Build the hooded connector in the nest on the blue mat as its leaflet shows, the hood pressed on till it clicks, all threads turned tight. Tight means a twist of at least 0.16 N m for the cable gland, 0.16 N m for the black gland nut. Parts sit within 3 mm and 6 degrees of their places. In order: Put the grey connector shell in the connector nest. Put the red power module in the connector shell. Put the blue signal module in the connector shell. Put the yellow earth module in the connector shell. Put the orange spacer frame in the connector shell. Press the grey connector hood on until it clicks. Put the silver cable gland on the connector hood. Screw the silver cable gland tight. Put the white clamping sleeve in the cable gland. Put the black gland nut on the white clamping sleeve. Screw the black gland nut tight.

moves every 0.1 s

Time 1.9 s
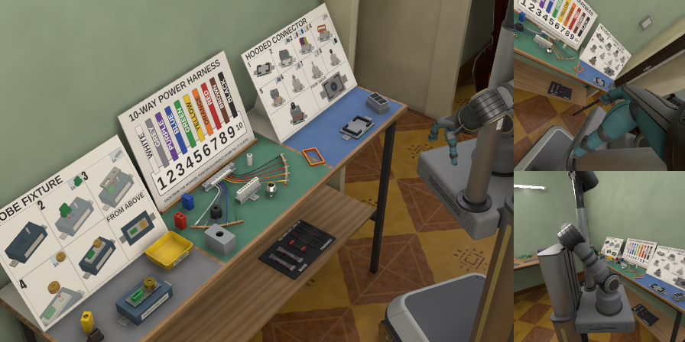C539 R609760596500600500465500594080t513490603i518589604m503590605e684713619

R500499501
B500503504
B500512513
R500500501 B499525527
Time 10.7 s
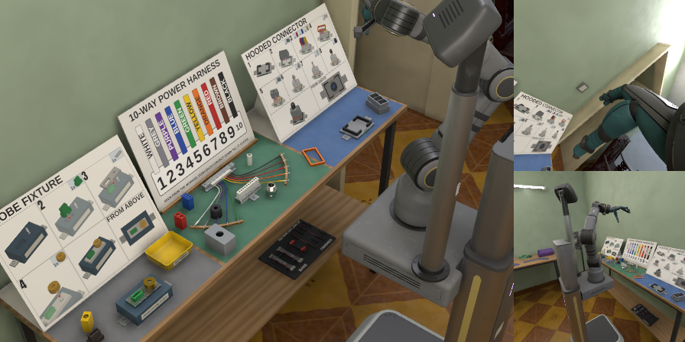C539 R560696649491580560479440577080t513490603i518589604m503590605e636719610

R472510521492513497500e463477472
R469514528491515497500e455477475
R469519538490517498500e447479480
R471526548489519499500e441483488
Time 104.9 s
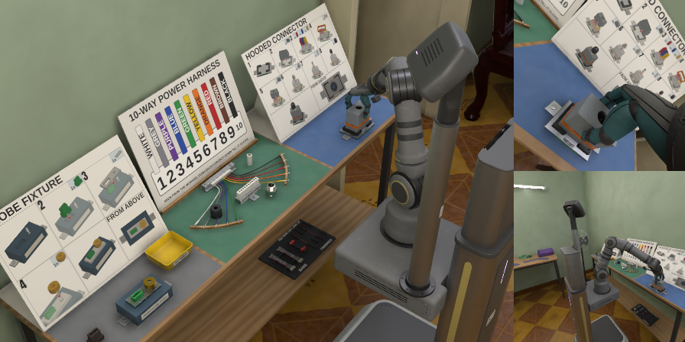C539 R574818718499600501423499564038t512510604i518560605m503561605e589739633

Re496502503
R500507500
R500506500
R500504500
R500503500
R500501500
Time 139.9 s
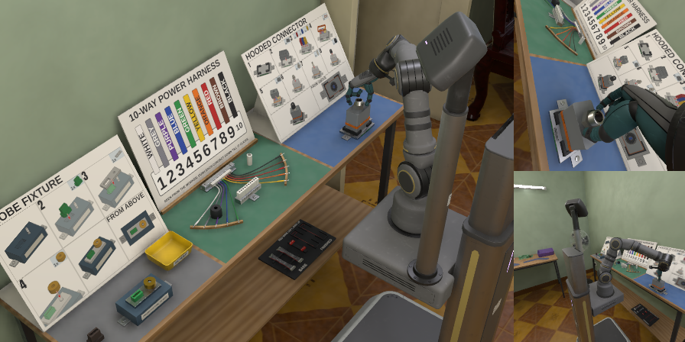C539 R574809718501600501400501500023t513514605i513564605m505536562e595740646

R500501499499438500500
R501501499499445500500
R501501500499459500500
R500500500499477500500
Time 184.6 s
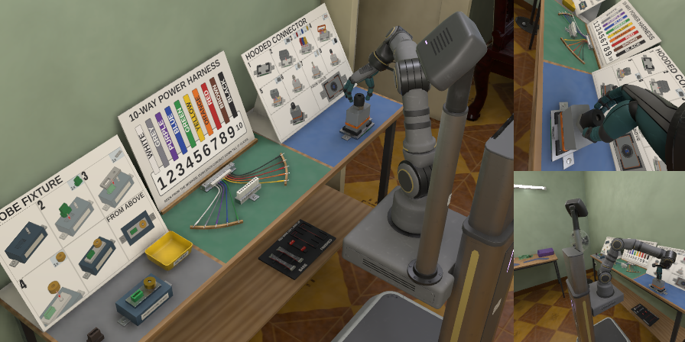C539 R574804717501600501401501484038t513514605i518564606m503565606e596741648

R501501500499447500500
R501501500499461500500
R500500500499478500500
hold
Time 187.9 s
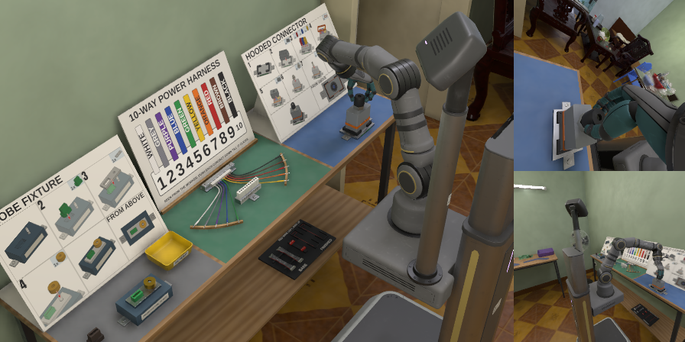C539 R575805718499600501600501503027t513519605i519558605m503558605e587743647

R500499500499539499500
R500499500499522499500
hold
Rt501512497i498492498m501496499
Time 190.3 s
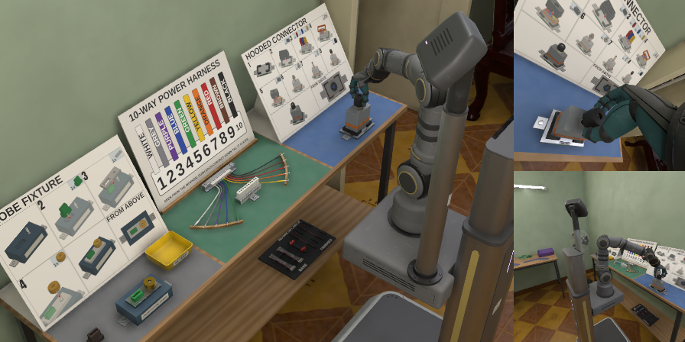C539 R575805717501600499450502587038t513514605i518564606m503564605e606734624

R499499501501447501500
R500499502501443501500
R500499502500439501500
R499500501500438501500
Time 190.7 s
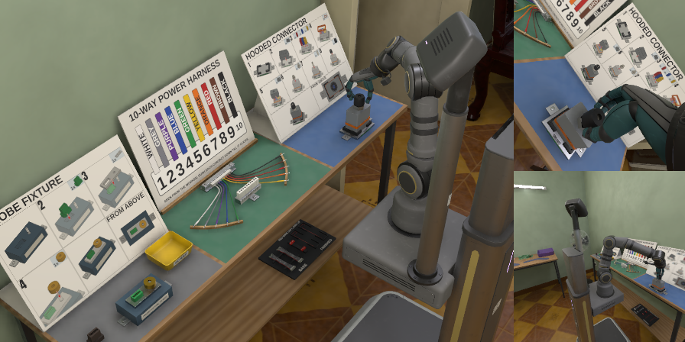C539 R575805717501600500407501536038t513514605i518564606m503564605e600736635

R500500500499437501500
R500501500499438501500
R501501500499443500500
R501501500499451500500
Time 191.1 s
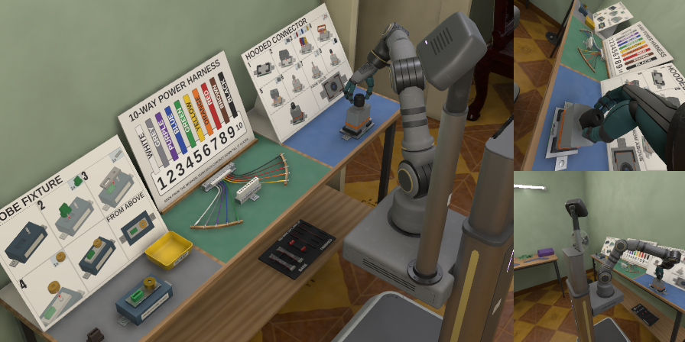C539 R574805717500600501404500471038t513514605i518564606m503564605e594744653

R501500499499468500500
hold
R500500500
hold
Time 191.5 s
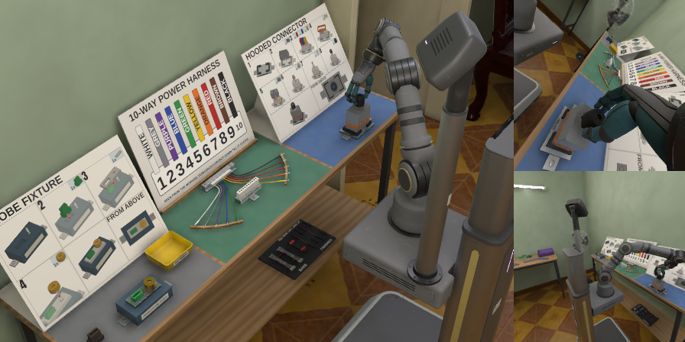C539 R575805717500600500421500438038t513514605i518564606m503564605e593748658

hold
Rt500503500i499497500m501497500
R500500500500501500500t500506500i499494500m501495500
R500500500500504500500t500506500m500495500
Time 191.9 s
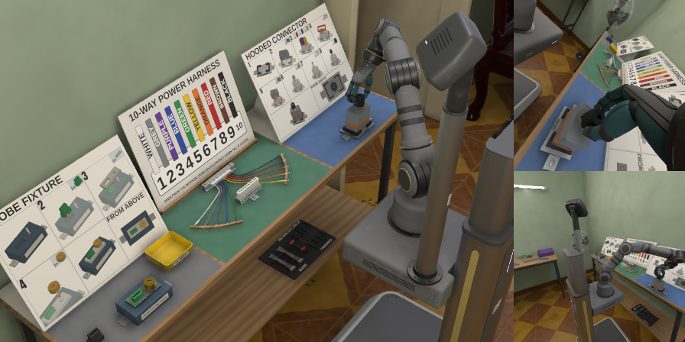C539 R575805717500600500421500439031t513517605i517561606m504560605e593748658

R500500500500509500500t500506500i500494500m500495500
R499500500500526500500t500501500i500498500m500499500
R499500500500544500500t501507499i500495499m500498499
R499500500500557500500t502512497i500493498m500497499
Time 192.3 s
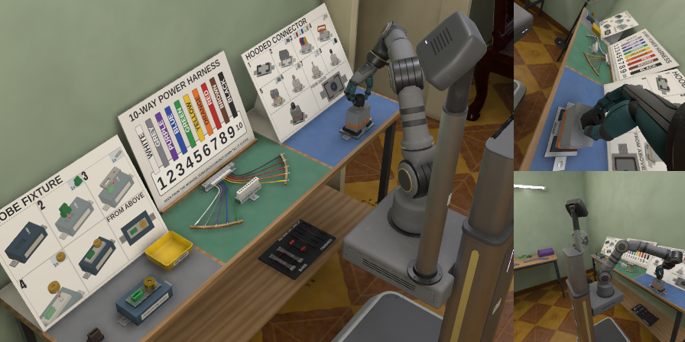C539 R575805717500600500404500471028t512518605i518559606m504559605e594744653

R499499500500561500500t502516496i500491497m500496498
R499499500500561500500t503515496
R499499500500561500500t503516497i499490498m500495499
R499499500500561500500
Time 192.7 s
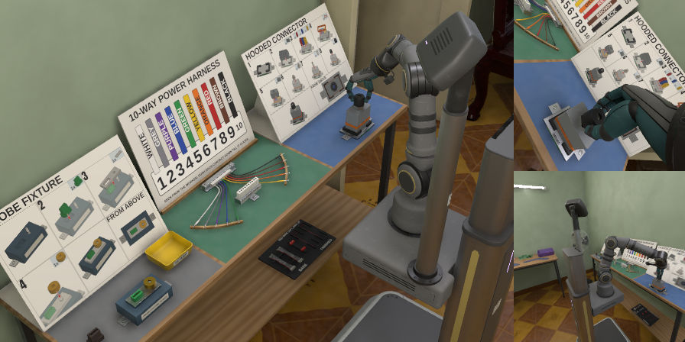C539 R575805717501600500407501536027t511519604i518559605m503559605e600736636

R499500500500561500500
R499500500500556500500
R499499501501551500500
R499499501501547500500
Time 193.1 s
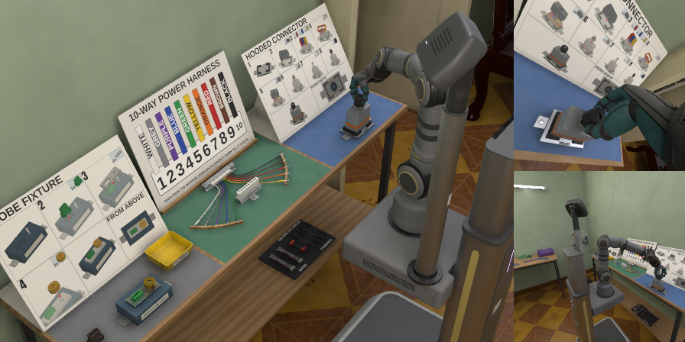C539 R575805717500600499459501591027t512520605i518560606m503559606e606734624

R498500501501546499500
R498500501501545499500
R499500502501549499500
R500500502501555499500t504514496i499488497
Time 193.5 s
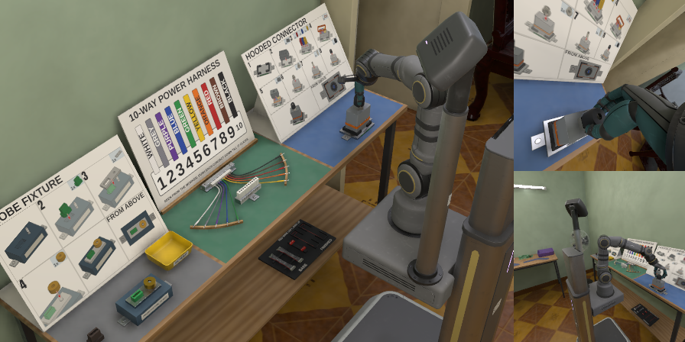C539 R574805717499600499515501599027t512520605i518560606m503559606e605734623

R500500503501560499500
R500499502500562499500
R500499502500562499500
R500499501500562499500
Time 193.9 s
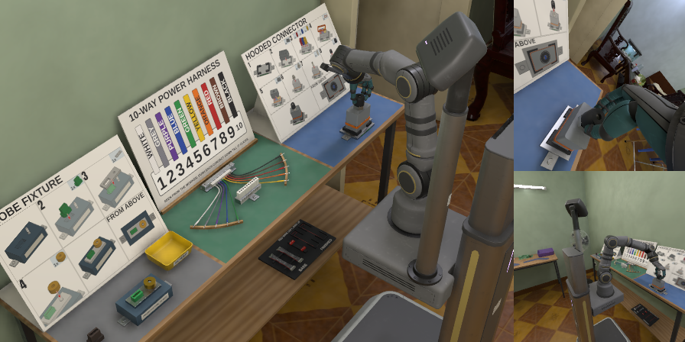C539 R575805718499600500579501562027t513519605i517559606m503558605e597736633

R500500501500562499500
R500500501500562499500
R501500501499558499500e478525542
R501499501499552499500
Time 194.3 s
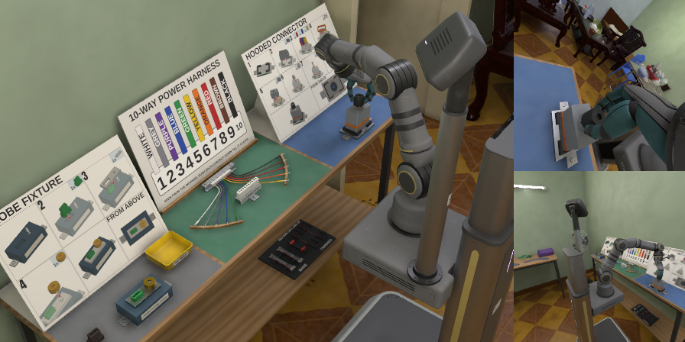C539 R575805718499600501600501493027t513519605i517559606m503558605e587743647

R501499501499537499500
R500500500499520499500
hold
hold
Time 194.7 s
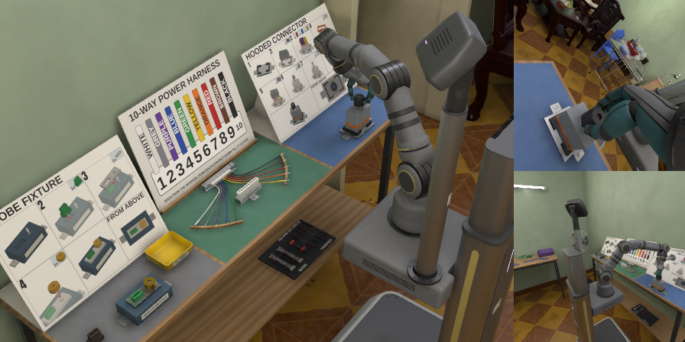C539 R575805718500600500595500469027t513519605i517559606m503558605e584748654

R500499501
hold
Rt502514497i500490498
R500499501500499500500t501507499i500495499m500498499
R500499501500497500500t500499500i499500500m500501500
R500499501500483501500i500501500
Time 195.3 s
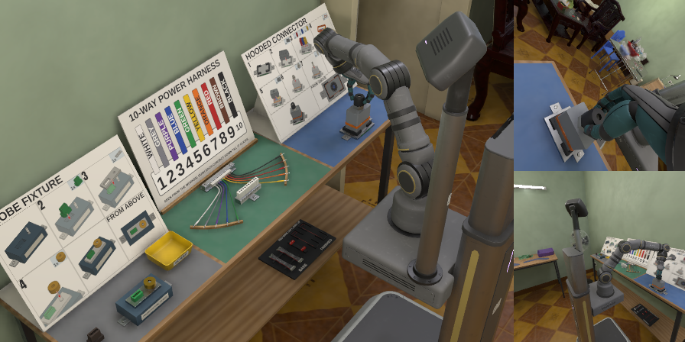C539 R575805718500600500595500470028t513518605i517559606m503558605e584748654

R500500500500464501500t500499500i500502500m500502500
R500500500500448500500t500498500i500502500m500502500
R499500500501441500500t500497500i500503500m500503500
R499499500501439500500t500496500i500504500m500504500
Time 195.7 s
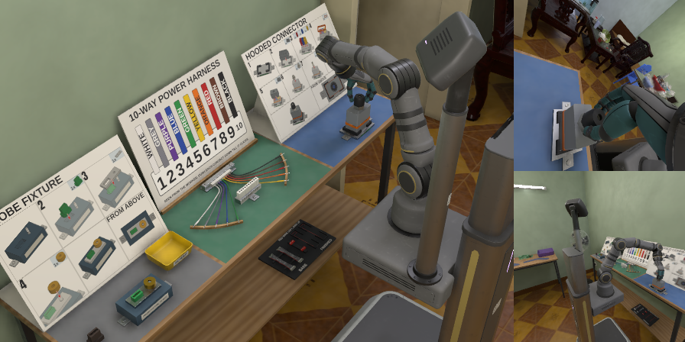C539 R575805718500600500597500523033t513516605i517562606m503561606e589741644

R499499500500439500500t500498500i501503500
R499499499500439500500i501501500
R500500500500439500500
R500499499500440500500
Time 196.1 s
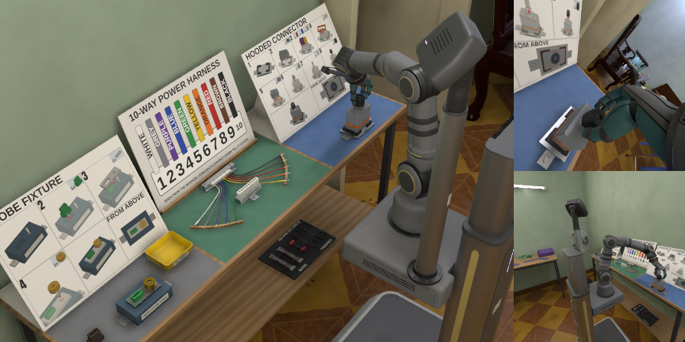C539 R574805718500600499555501584038t513514605i518565606m503564606e599735629

R500500500500443500500t500501500
R500499500500446501500
R500499501500450501500
R501499501500453501500
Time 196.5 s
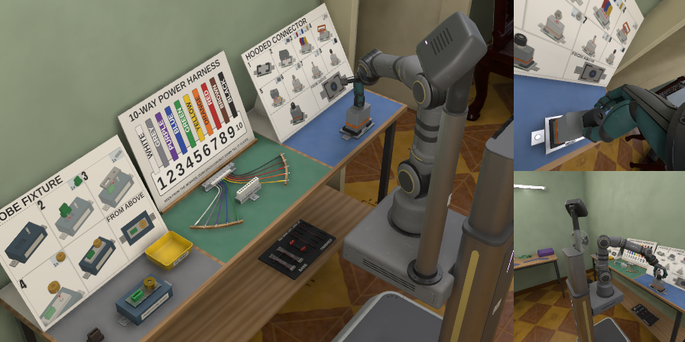C539 R574805717501600499490501599038t513514605i518565606m503564606e605734622

R501499501500454501500
R500499502500454501500
R499499502500452501500
R499499501500447501500
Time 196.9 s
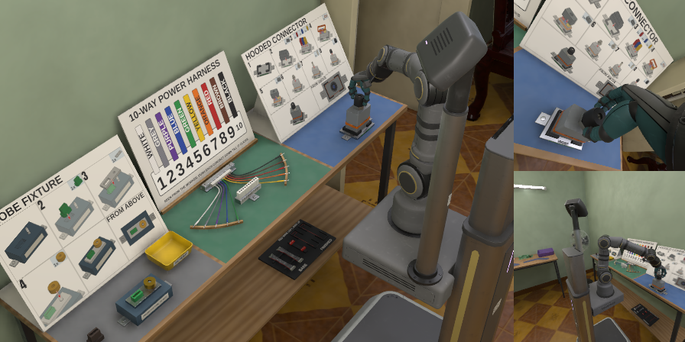C539 R575805717501600499438502578037t513515605i518565606m503564606e605734626

R500499501501442501500
R500499501501439501500
R499500501500438501500
R500500500499438501500
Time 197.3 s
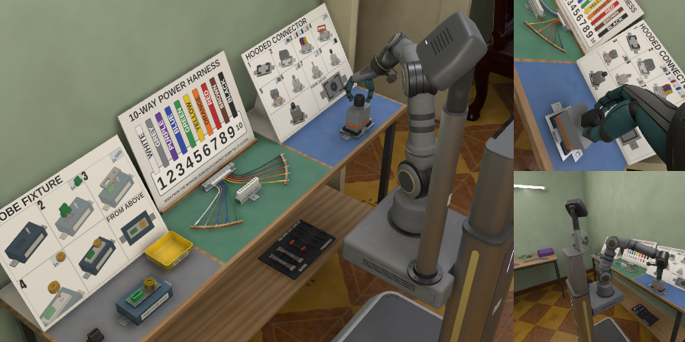C539 R575805717501600501402501518037t513515605i518565606m503564606e598738640

R500501500499440500500
R501501500499446500500
R501501500499455500500
R501501500499472500500
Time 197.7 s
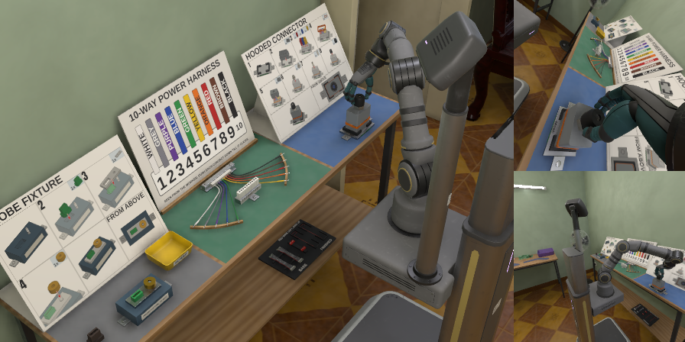C539 R575805717500600501410501457037t513515605i518565606m503564606e594746655

R500500500499487500500
hold
hold
hold
Rt500504500i500495500m500496500
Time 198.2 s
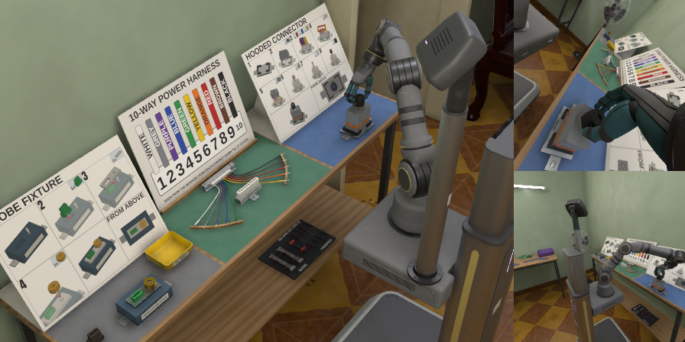C539 R575805717500600500419500442037t513515605i518565606m503564606e594748658

R500500500500502500500t500506500i500493500m500494500
R500500500500504500500i500493500
R500500500500509500500t500500499i500493500m500494500
R499500500500525500500i500498499m500496499
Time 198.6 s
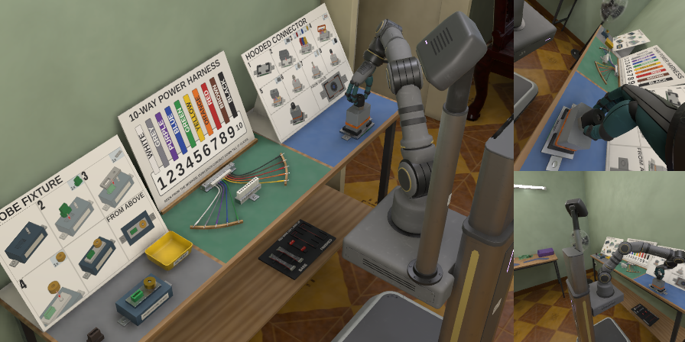C539 R575805717500600500416500446029t512517605i518559606m503559606e594747657

R499500501500543500500t501507499i500495499m501498499
R500499501500556500500t501514498i499493498m501498499
R500499501500560500500t502517497i499490498m500497499
R500499501500561500500i499490497m500495498
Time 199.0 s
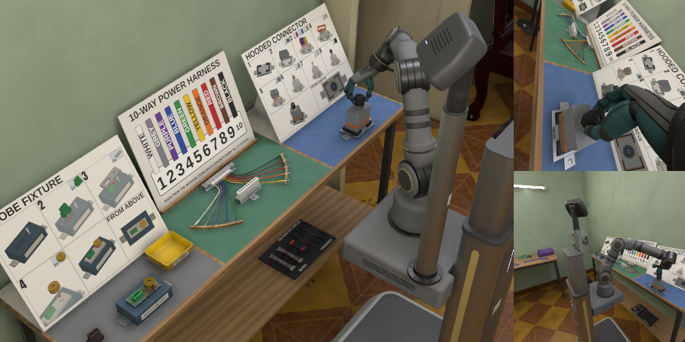C539 R575805717500600499400500503027t513519604i518558606m504559606e597739644

R500500501500561500500
R500500501500560500500
R500500501500558499500
R500500501501554499500
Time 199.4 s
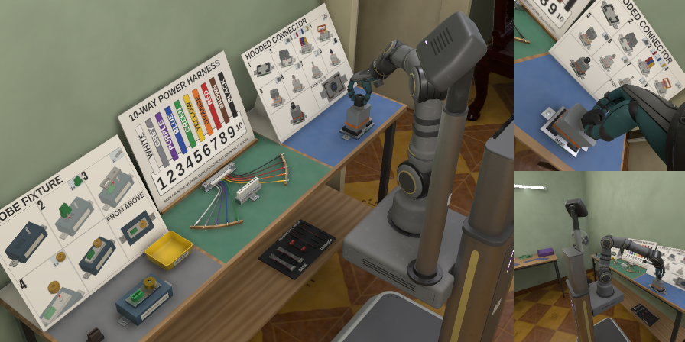C539 R575805717500600499422501563027t513519604i518558605m503559605e604735628

R499500501501549499500
R499500502501546500500
R499500502501545500500
R499500502500545500500
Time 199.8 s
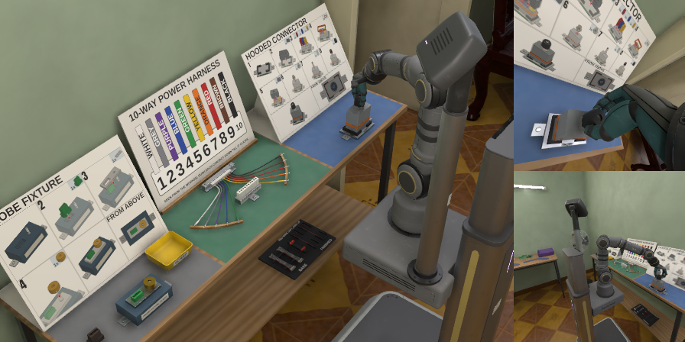C539 R574805717499600499479501598027t512519604i518558605m503559605e606734622

R500500502500548499500
R501500502500554499500
R501499502501559498500
R501499502501561498500
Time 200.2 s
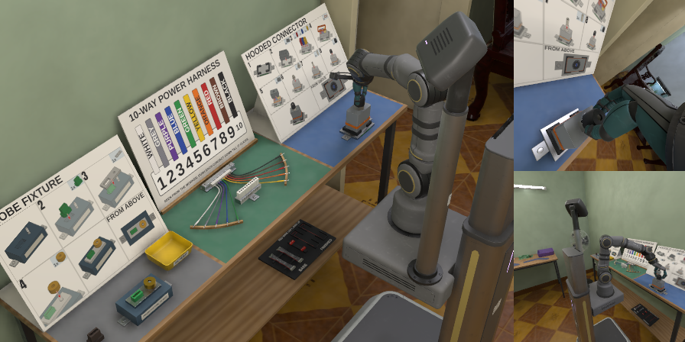C539 R574805718498600499541501591027t512519604i518558605m503559605e601735627

R501500502500562498500
R501500501500562499500
R501500501499562499500
R501499500499561499500
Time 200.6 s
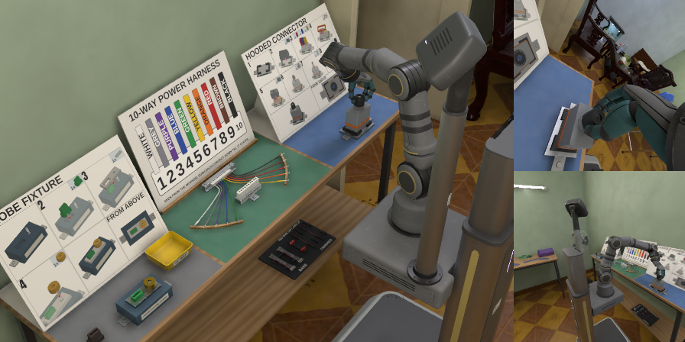C539 R575805718499600501593501538027t512519605i518557605m503559605e591739640

R501500500499557499500
R501500500500551499500
R500500500500538499500
R500499500500521500500
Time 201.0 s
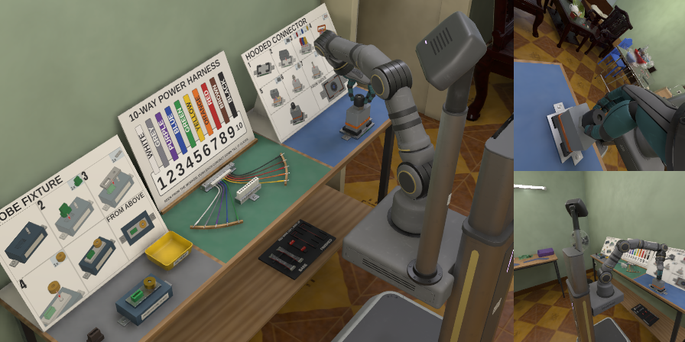C539 R575806718500600501598500480027t512519605i518557605m503559605e584747652

R500499500499508500500
Rt504515497
hold
hold
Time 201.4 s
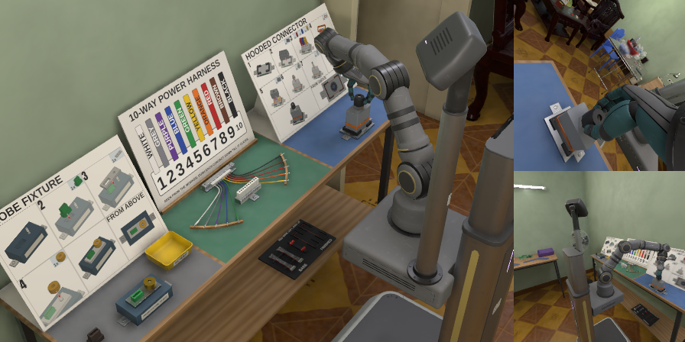C539 R575806718500600500595500468027t513519605i518558605m503559605e583748654

R500500500500497500500t501507499i500495499m500498500
R500500500500492500500t499500500i500499500m500501500
R500499501500474500500t499499500i500501500
R500500501500454500500t499498500i500501500m500502500
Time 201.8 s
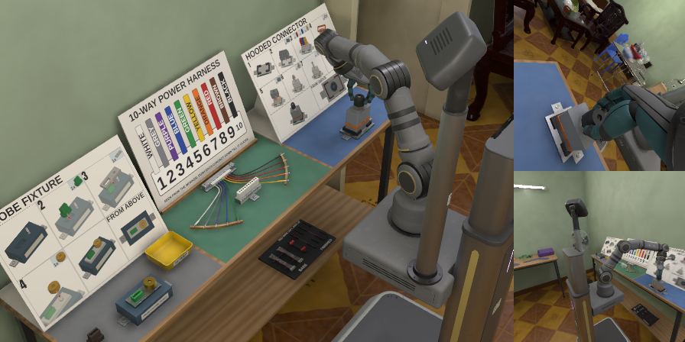C539 R575806718500600500598500479029t513517605i518559606m503560605e584747652

R499499500500440500500t499498500i500502500m500502500
R499499499500435500500t499498500i500503500m500503500
R499499500500434500500t500497500i500504500m500503500
R499500500500433500500
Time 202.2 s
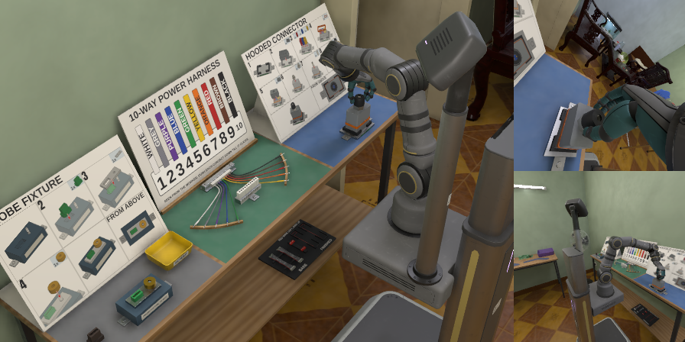C539 R575805718500600499585501552035t513515605i518562606m503563605e593738637

R499500499501434500500t500499500i500503500
R499500499501435501500m500501500
R500499499500441501500i500501500
R500499500500447501500
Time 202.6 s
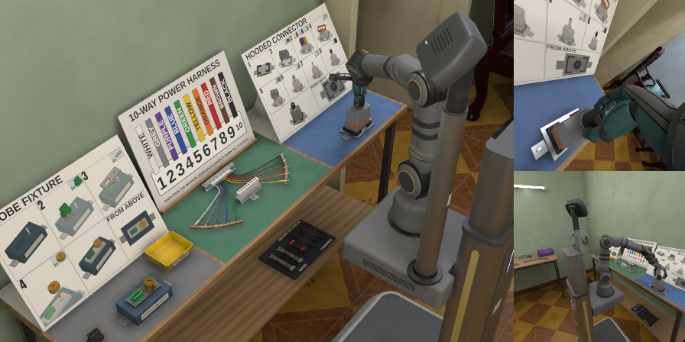C539 R574806717500600499522501598038t513513605i518565606m503564605e603734624

R501499501500452501500
R500499501500454501500t500501500
R501499501500455500500
R500499501500453500500
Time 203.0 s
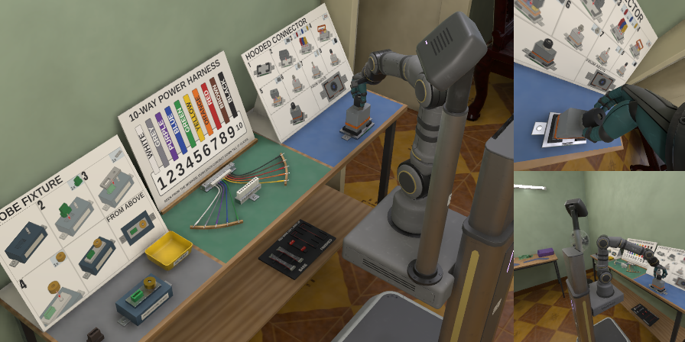C539 R574806717501600498465502594038t513514605i518565606m503564605e606734623

R500500501500449501500
R499499502501444501500
R499499502501440502500
R500499501501436501500
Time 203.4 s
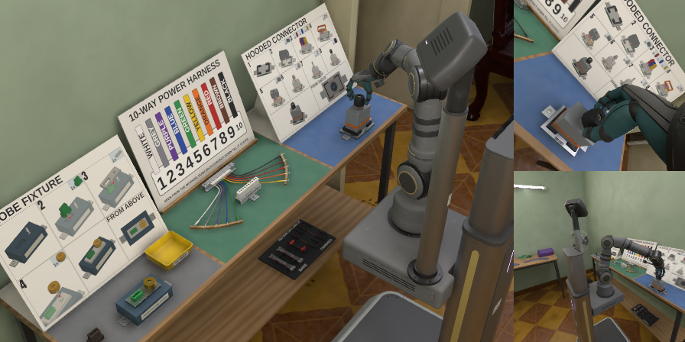C539 R575805717501600500415501553037t513514605i518565606m503564605e602735632

R500500500500434501500
R500500500499434501500
R500501500498440500500
R501501500498450500500
